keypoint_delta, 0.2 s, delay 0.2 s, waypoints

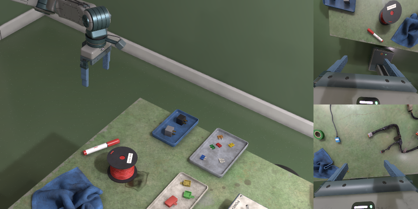R -324 1049 645, 0 100 0, -58 0 -82, 110. L -154 1060 1381, -4 100 -3, -49 -5 -87, 110. Camera 1314, 3 65 76, 100 -5 0

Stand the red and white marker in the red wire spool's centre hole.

R500500500 L529545487521490504445504457
